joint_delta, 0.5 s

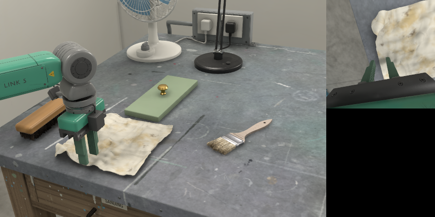R joints 52 71 -99 110 70 -89 58, 435 39 38, -1 0 -100, -3 100 0, 30. Torso joints 232. Base. Camera 959 -566 563, -42 78 -47, 89 45 -5

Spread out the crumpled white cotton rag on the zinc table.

R504480478482472520488500
